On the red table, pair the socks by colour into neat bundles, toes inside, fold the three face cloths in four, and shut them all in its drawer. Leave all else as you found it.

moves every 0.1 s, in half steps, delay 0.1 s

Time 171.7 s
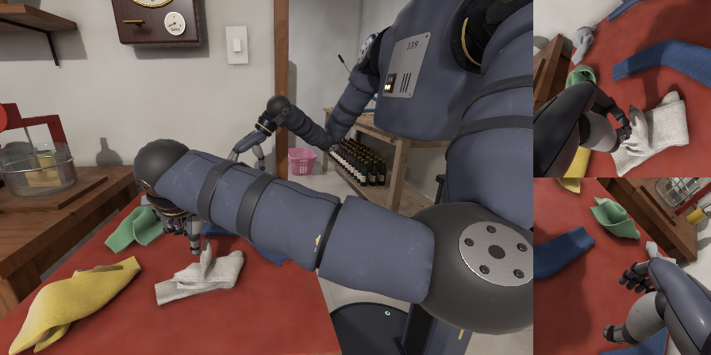C520 R484563430500600500402500480066t515506624i521587625m504587625r488588621l473588610e559549486 L464571350500600500530500405000t515460623i517448624m507455562r490457556l478458551e538533290

Lt500500502i500499502m500501512r500503510l501503509
hold
Lt500499501i500501501
Ll500500502
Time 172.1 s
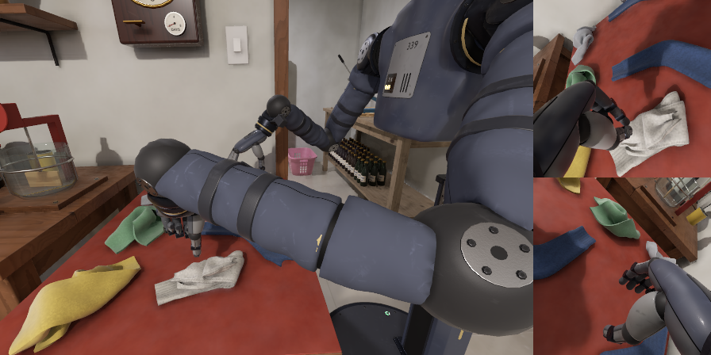C520 R484563430500600500402500480066t515506624i521587625m504587625r488588621l473588610e559549486 L464571350500600500530500405000t515460625i517447626m507456574r490460565l479461559e538533290

Lt501495498i501505498m500500499r500499500l500500499
Lt501491497i501509497m500500497r500500497l501500497
Li501508497
Lt501494498i501506498r500500498
Lt500498499i500501499m500500501r500500501l500500501
